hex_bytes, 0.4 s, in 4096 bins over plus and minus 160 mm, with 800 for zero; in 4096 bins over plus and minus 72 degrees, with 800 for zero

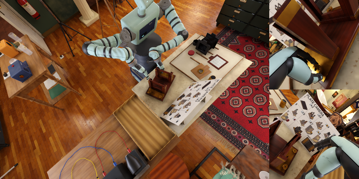R -94 745 455, 0 100 0, 77 0 -64, 81, tips 13 -10 103, 18 89 104, 3 90 105. L 49 995 622, 0 100 1, -63 0 78, 9, tips 10 -26 104, 16 -57 106, 6 -37 59. Base. Camera 1037, -18 89 41, 98 20 0

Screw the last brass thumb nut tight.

8008008008008008000008008008008008008008008008008017FF806800800800FFF7CD7CC80E827827801800800800800800800
